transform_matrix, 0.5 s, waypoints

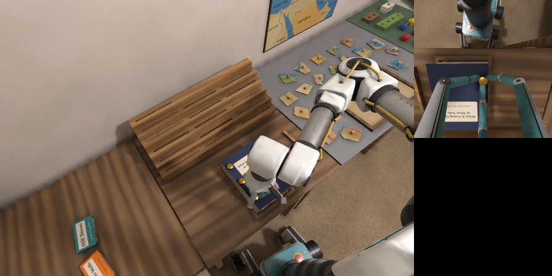R 316 85 835, 0 0 -100, 35 94 0, 16, tips 0 -14 199, 13 9 199, -12 6 199. Base. Camera 125 276 1607, 52 -15 -84, -41 -91 -9
matrix: -0.937 0.350 0.001 0.316 0.350 0.937 0.000 0.085 -0.001 0.001 -1.000 0.835; gripper: 0.016; thumb: 0.000 -0.014 0.199; index: 0.013 0.009 0.199; middle: -0.012 0.006 0.199
base: 0.000 0.000 0.000

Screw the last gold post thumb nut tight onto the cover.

matrix: -0.565 0.825 -0.002 0.315 0.825 0.565 -0.001 0.087 0.000 -0.002 -1.000 0.834; gripper: 0.001; thumb: 0.000 0.004 0.192; index: -0.008 -0.005 0.190; middle: 0.008 -0.005 0.191
